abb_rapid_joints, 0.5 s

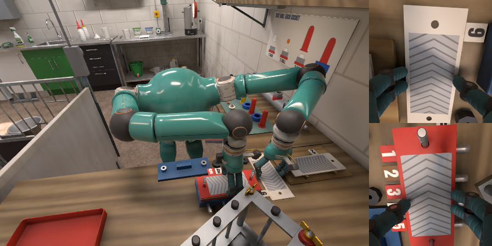R joints 133 23 -77 73 -77 93 -101, 490 115 65, 1 1 -100, 100 -1 1, 58, tips 0 -38 145, 12 37 147, -12 37 147. L joints 128 93 -94 119 -76 82 -39, 450 294 19, -1 1 -100, 0 -100 -1, 65, tips 0 41 145, 12 -41 146, -12 -41 147. Torso joints 354. Base. Camera 797 -46 552, -80 8 -60, 13 99 -5
T_ROB_R: MoveAbsJ [132.7,23.2,-76.7,72.6,-77.2,92.9,-100.7], vmax, fine, tool0;
T_ROB_R: g_MoveTo 58.1;
T_ROB_R: Set_thumb [0.0,-38.0,145.5];
T_ROB_R: Set_index [11.5,37.2,146.6];
T_ROB_R: Set_middle [-11.5,37.3,146.7];
T_ROB_L: MoveAbsJ [128.0,92.6,-94.2,118.6,-75.7,82.4,-39.0], vmax, fine, tool0;
T_ROB_L: g_MoveTo 65.2;
T_ROB_L: Set_thumb [0.0,41.4,145.1];
T_ROB_L: Set_index [11.5,-40.7,146.5];
T_ROB_L: Set_middle [-11.5,-41.2,146.7];
Set_torso [354.1];
Set_base [0.0,0.0,0.0];

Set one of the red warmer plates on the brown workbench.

T_ROB_R: MoveAbsJ [133.3,23.2,-76.3,72.1,-76.7,93.7,-100.9], vmax, fine, tool0;
T_ROB_R: g_MoveTo 43.5;
T_ROB_R: Set_thumb [0.0,-4.2,134.6];
T_ROB_R: Set_index [11.5,11.2,140.6];
T_ROB_R: Set_middle [-11.5,11.3,140.7];
T_ROB_L: MoveAbsJ [128.0,92.7,-94.2,118.7,-75.6,82.4,-39.0], vmax, fine, tool0;
T_ROB_L: g_MoveTo 72.5;
T_ROB_L: Set_thumb [0.0,45.3,145.1];
T_ROB_L: Set_index [11.5,-44.3,146.5];
T_ROB_L: Set_middle [-11.5,-44.7,146.6];
Set_base [0.1,0.0,0.0];
